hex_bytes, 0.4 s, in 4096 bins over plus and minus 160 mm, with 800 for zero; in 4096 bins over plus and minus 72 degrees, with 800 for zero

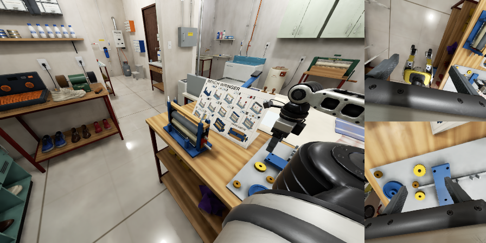R 366 343 347, 0 100 0, 79 0 62, 82. L -245 -38 180, 0 100 0, 77 0 64, 110. Base. Head -40 34. Camera 493, 0 56 83, 100 0 0

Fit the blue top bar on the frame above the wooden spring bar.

3E7992A068048057F0419800800800800800800000800800800800800
